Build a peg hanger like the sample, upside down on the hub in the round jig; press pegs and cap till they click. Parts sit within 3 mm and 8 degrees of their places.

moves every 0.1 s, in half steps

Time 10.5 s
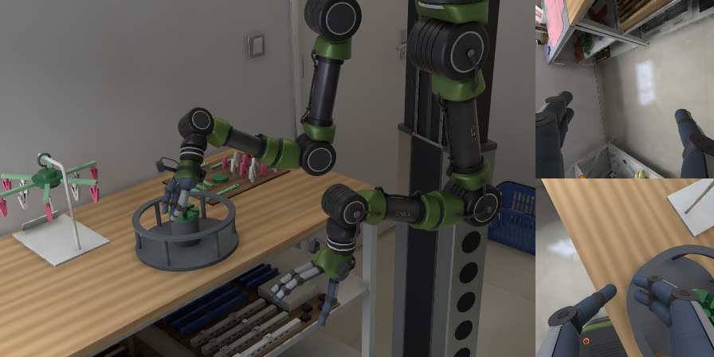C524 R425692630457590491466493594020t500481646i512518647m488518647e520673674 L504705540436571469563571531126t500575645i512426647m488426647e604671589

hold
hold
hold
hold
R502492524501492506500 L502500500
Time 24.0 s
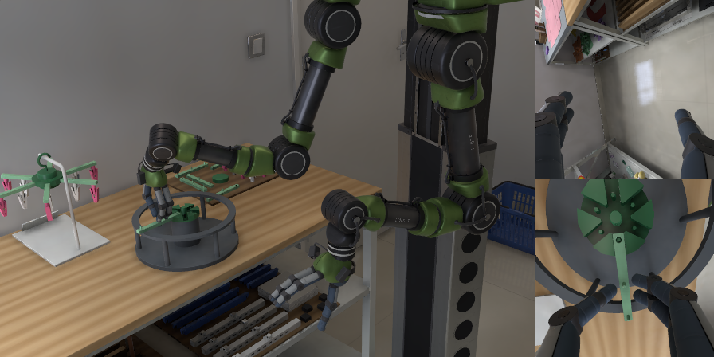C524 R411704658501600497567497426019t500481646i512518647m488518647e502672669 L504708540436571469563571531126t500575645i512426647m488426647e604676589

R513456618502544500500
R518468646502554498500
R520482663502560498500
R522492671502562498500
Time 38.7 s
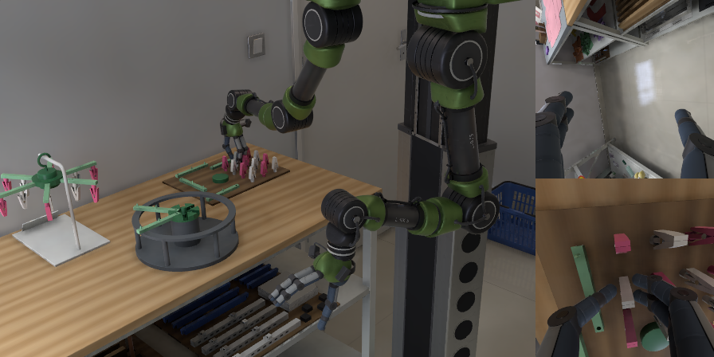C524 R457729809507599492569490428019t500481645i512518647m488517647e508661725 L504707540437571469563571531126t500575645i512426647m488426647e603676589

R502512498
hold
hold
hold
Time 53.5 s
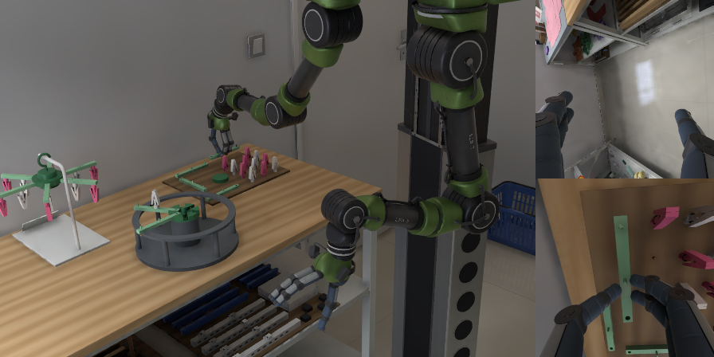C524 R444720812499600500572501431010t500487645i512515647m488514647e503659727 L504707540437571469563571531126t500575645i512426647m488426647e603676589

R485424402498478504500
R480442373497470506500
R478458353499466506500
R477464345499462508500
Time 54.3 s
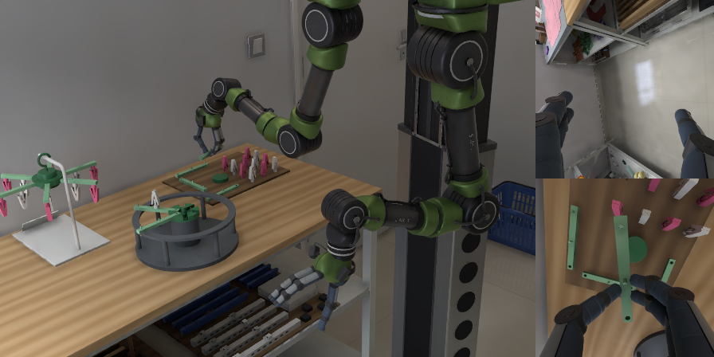C524 R437706774493600500590506456010t500487645i512515647m488514647e513673702 L504707540437571469563571531126t500575645i512426647m488426647e604676589

R475476341499462508500
R475478339499462508500
R475478339499462508500
R475480339501462508500
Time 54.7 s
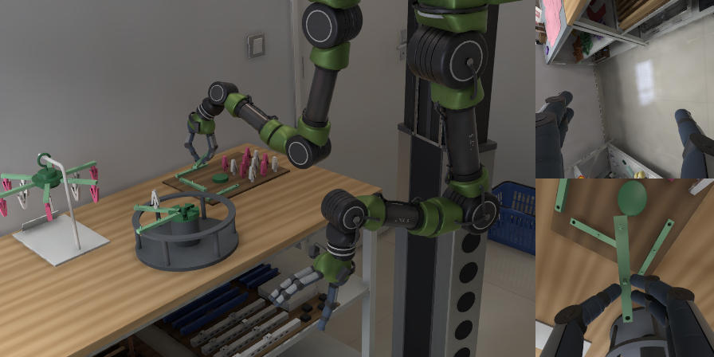C524 R432702746489599498597510478010t500487645i512515647m488514647e518676691 L504707540437571469564571531126t500575645i512426647m488426647e604676589

R475480341501462508500
R475482341501462508500
R475484341501462508500
R477486341503462510500
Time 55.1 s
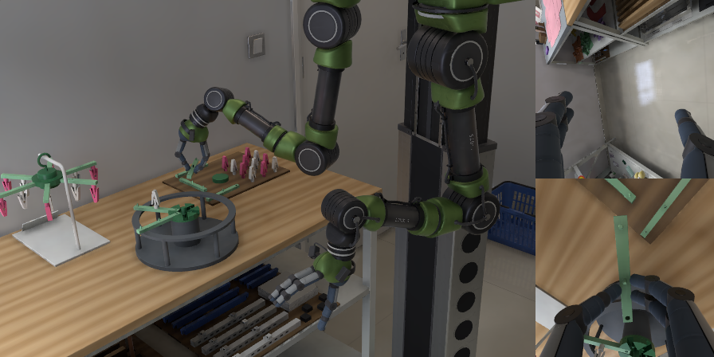C524 R428699721485599497599515498010t500487645i512515647m488514647e524678684 L504708540437571469563571531126t500575645i512426647m488426647e604676589

R477492343503462510500
R476500349503464510500
R482518372501470508500
R485532404501478506500
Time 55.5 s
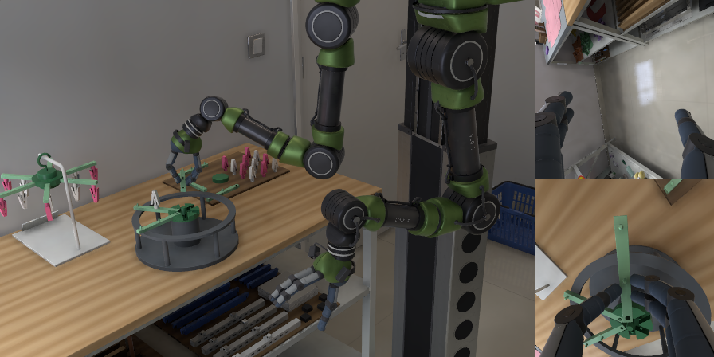C524 R424699699482598496597519516010t500487645i512515647m488514647e528678680 L504708540437571469563571531126t500575645i512426647m488426647e604676589

R493536443
R497528472
hold
hold
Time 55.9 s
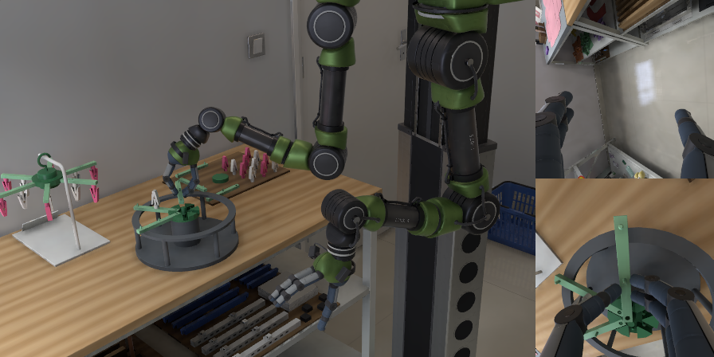C524 R422704690480598496595520523010t500487645i512515647m488514647e531678679 L504708540437571469564571531126t500575645i512426647m488426647e604676589

hold
hold
R504506500498496500500
R504512502498492500500
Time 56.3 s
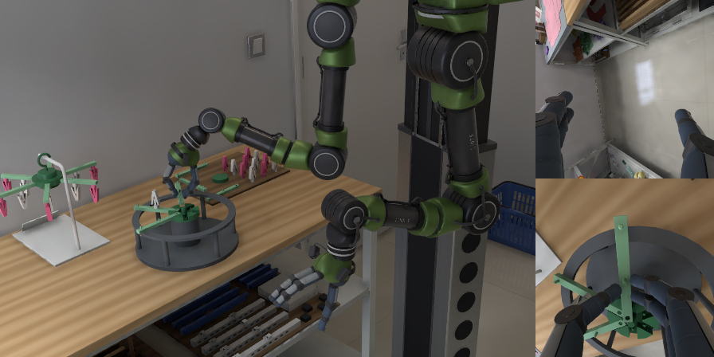C524 R422705689480598495595521523010t500487645i512515647m488514647e531678679 L504708540437571469563571531126t500575645i512426647m488426647e604676589

R504516502
R502514502
hold
R504504500
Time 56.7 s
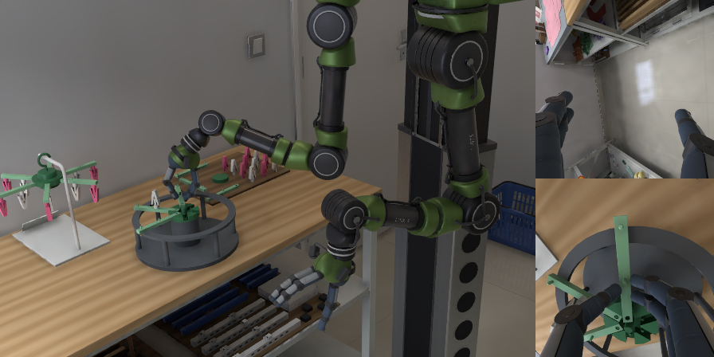C524 R422707690481598494594520526010t500487645i512515647m488514647e531678679 L504708540437571469563571531126t500575645i512426647m488426647e604676589

R506500501
R506500501500500498500
R504500500501500492500i500495499m500494498
R500502500504500484500
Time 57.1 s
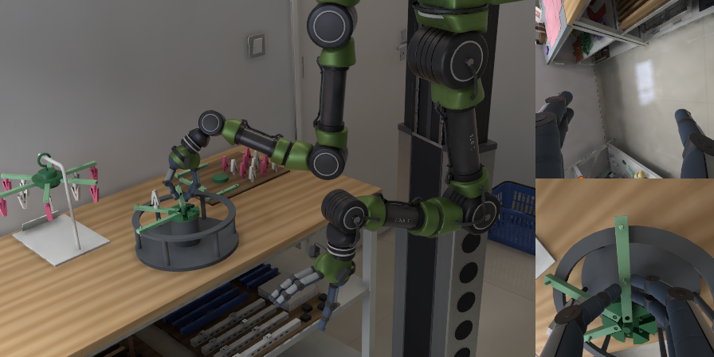C524 R423707690482598494595519526010t500487645i512515647m488514647e531678679 L504708540436571469563571531126t500575645i512426647m488426647e604676589

R496506500506500475500
R494508499507500471500
R494510497507500473500
R496510498506500478500
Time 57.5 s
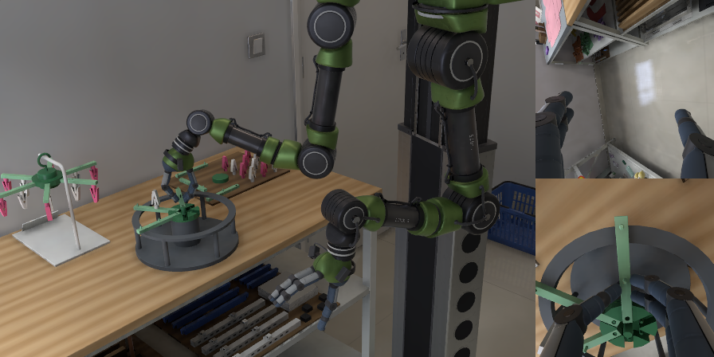C524 R422709690497600497596504526010t500487645i512515647m488514647e523678680 L504708540437571469564571531126t500575645i512426647m488426647e604676589

hold
hold
hold
hold
hold
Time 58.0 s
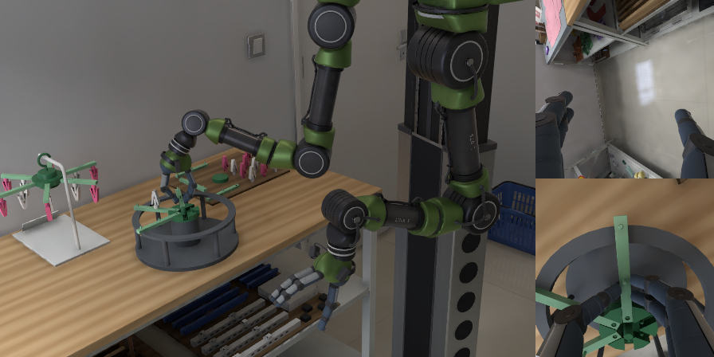C524 R422709690501600499596499526010t500487645i512515647m488514647e520677681 L504708540436571469563571531126t500575645i512426647m488426647e604676589

hold
R502500500
R502502500t500505498
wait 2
R502500500t500504499i500496499m500495498
Rt500501500i500499500m500498500
Rt500499500i500501500m500501500
Rt500498500i500502500m500502500
Rt500497500i500504500m500504500
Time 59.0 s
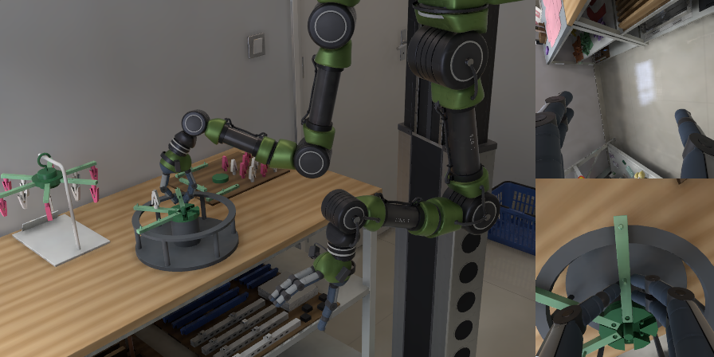C524 R422710690501600499596499526013t500486645i512516647m488515647e520677680 L504708540437571469563571531126t500575645i512426647m488426647e604676589

R502494500t500496500i500504500m500504500
R502474500t500496500
R501454506m500501500
R501440528500496500500i500500499
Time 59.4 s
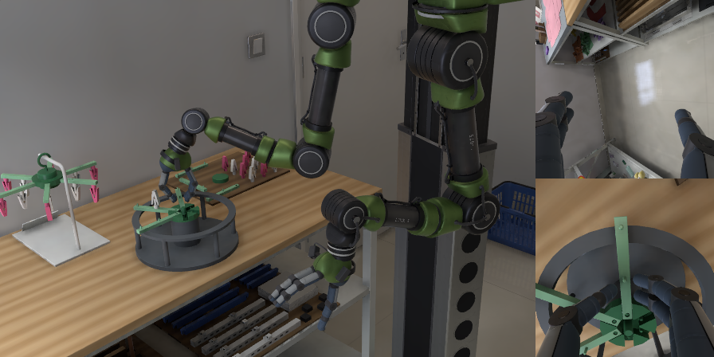C524 R422707690501600499596499526021t500481645i512520647m488519647e519677681 L504708540437571469563571531126t500575645i512426647m488426647e604676589

R500440558500490500500t500499500
R499452596500484500500
R496466626500478502500
R496482644500476502500
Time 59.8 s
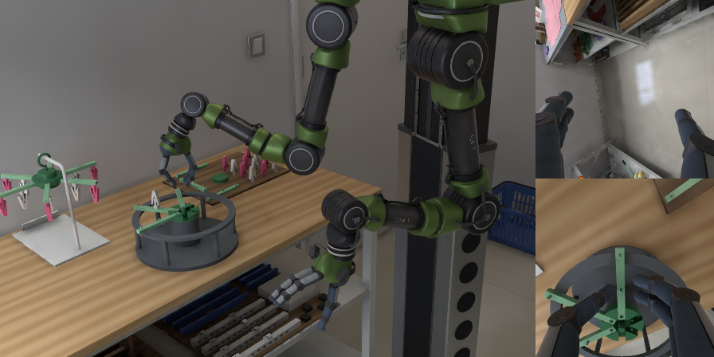C524 R422700699501600499595499532021t500481645i512519646m488519647e514676684 L504708540436571469563571531126t500575645i512426647m488426647e604676589

R497494654500474500500
R497508654500474500500
R497520654502474500500
R497530652502474502500
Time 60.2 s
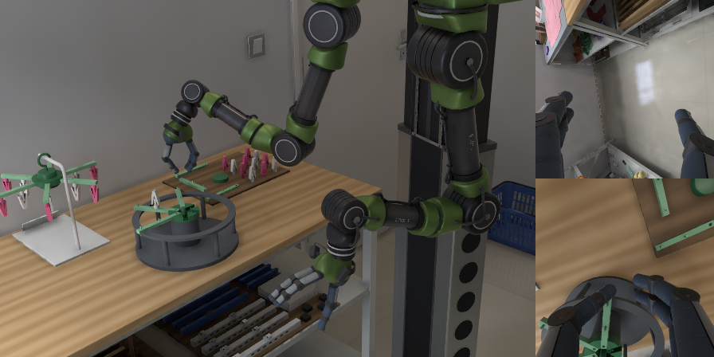C524 R420700726501600499589500546021t500480645i512519646m488519647e506673694 L504707540436571469563571531126t500575645i512426647m488426647e604676589

R497536652502476502500
R497540652502476502500
R497542650502476502500
R498546646502476502500
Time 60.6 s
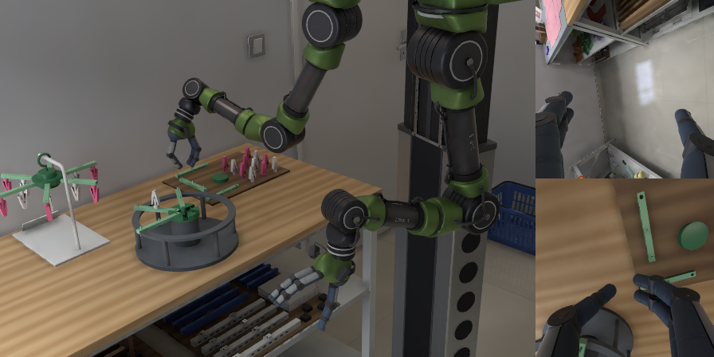C524 R419706750500600499582500558021t500480645i512519646m488519647e499667707 L504707540436571469563571531126t500575645i512426647m488426647e604676589

R499548637502476502500
R499548612502480500500
R500546584502486500500
R503534551502492500500
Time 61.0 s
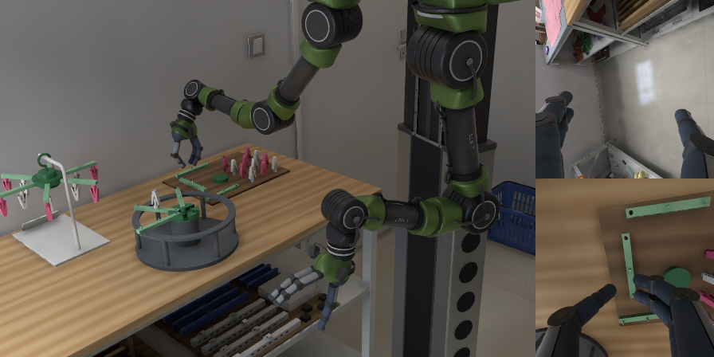C524 R419714769500600499575500567021t500480645i512519646m488519647e493657720 L504707541436571469564571531126t500575645i512426647m488426647e604676589

hold
hold
hold
hold
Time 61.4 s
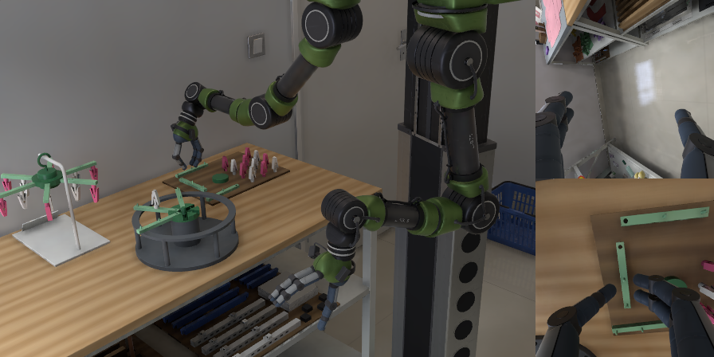C524 R419717772500600500573500568021t500480645i512519646m488519647e492656722 L504708540437571469563571531126t500575645i512426647m488426647e604676589

hold
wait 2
R500496498
hold
hold
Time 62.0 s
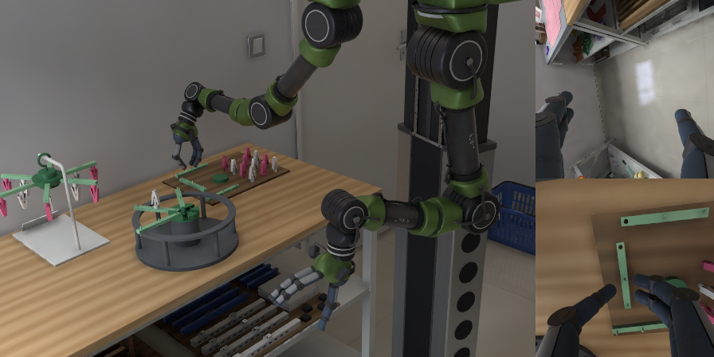C524 R419717772500600500573500568021t500480645i512519646m488519647e492656722 L504707540437571469564571531126t500575645i512426647m488426647e604676589

hold
hold
R502520498500498500500
R500546496
R500568496
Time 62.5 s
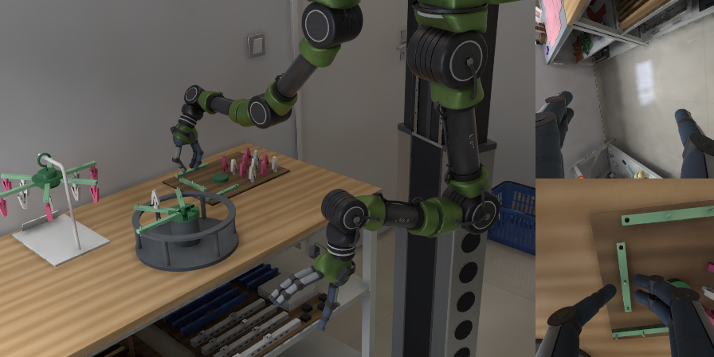C524 R418721772500600500573500568021t500480645i512519646m488519647e491655723 L504707540437571469563571531126t500575645i512426647m488426647e604676589

R500576496500498502500
R502568498
R504552498
hold
